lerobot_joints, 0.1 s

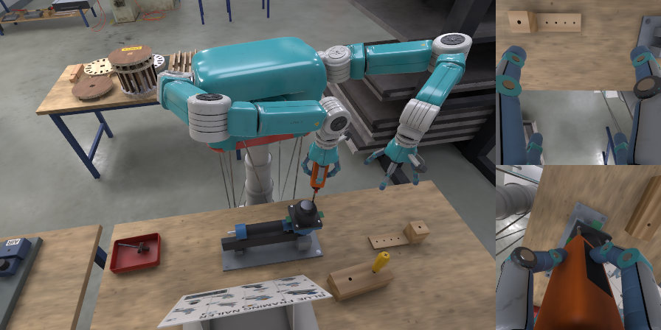R joints 109 12 -83 83 108 -80 116, 354 98 353, 0 0 -100, 90 -43 0, 35, tips 0 -24 122, 24 0 122, 0 25 122, -24 0 121. L joints 81 83 -78 121 -82 81 5, 383 327 322, 0 0 -100, 63 -77 0, 126, tips 0 73 123, 73 0 123, 0 -73 123, -73 0 123. Torso joints 583. Base. Camera 822 -202 962, -67 13 -73, 23 97 -5
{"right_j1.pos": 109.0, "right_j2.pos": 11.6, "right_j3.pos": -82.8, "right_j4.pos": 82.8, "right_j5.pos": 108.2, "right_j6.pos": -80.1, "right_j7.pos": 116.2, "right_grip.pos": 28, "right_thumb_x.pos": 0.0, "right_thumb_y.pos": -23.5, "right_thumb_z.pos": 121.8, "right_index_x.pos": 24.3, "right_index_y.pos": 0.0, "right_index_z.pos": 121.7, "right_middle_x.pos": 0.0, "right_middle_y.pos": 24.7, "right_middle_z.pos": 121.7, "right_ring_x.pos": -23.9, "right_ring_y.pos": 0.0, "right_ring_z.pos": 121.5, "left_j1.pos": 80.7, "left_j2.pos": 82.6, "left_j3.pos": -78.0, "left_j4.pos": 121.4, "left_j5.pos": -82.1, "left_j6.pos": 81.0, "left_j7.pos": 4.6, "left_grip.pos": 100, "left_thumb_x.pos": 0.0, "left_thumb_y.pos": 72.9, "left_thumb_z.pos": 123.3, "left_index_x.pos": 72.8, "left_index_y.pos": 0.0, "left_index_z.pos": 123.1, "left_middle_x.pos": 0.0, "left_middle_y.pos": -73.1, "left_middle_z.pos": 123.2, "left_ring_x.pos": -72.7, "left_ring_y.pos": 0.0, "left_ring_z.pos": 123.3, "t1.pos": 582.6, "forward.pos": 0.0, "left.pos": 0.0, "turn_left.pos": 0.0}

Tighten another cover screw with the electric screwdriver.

{"right_j1.pos": 108.6, "right_j2.pos": 11.3, "right_j3.pos": -83.1, "right_j4.pos": 82.6, "right_j5.pos": 107.8, "right_j6.pos": -79.8, "right_j7.pos": 116.1, "right_grip.pos": 16, "right_thumb_x.pos": 0.0, "right_thumb_y.pos": 7.5, "right_thumb_z.pos": 100.8, "right_index_x.pos": -18.7, "right_index_y.pos": -4.0, "right_index_z.pos": 86.8, "right_middle_x.pos": 1.0, "right_middle_y.pos": -16.3, "right_middle_z.pos": 90.6, "right_ring_x.pos": 17.1, "right_ring_y.pos": -4.0, "right_ring_z.pos": 89.4, "left_j1.pos": 80.6, "left_j2.pos": 82.6, "left_j3.pos": -78.0, "left_j4.pos": 121.3, "left_j5.pos": -82.1, "left_j6.pos": 81.0, "left_j7.pos": 4.5, "left_grip.pos": 100, "left_thumb_x.pos": 0.0, "left_thumb_y.pos": 72.8, "left_thumb_z.pos": 123.4, "left_index_x.pos": 72.7, "left_index_y.pos": 0.0, "left_index_z.pos": 123.2, "left_middle_x.pos": 0.0, "left_middle_y.pos": -73.0, "left_middle_z.pos": 123.3, "left_ring_x.pos": -72.6, "left_ring_y.pos": 0.0, "left_ring_z.pos": 123.3, "t1.pos": 582.6, "forward.pos": 0.0, "left.pos": 0.0, "turn_left.pos": 0.0}
